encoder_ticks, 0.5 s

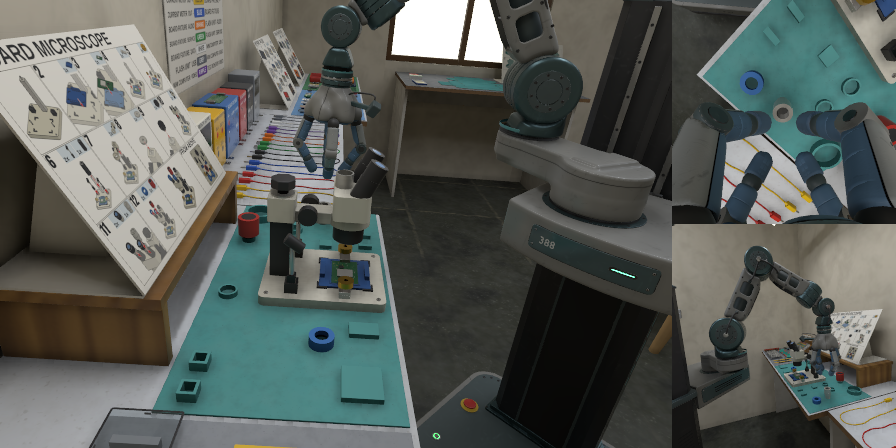R joints 108 -57 20 111 -1 47 -9, 248 -444 913, 3 -2 -100, 75 -66 4, 41, tips 0 -30 158, 30 0 158, 0 30 157, -30 0 158. Torso joints 590. Base. Camera 868 204 1215, -64 -63 -43, -72 69 7
3277,1398,2279,3308,2032,2583,1948,41,0,-30,158,30,0,158,0,30,157,-30,0,158,590,0,0,2048

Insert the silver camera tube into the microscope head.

3250,1422,2379,3313,2047,2501,1973,42,0,-31,157,30,0,158,0,30,157,-30,0,157,590,0,0,2048
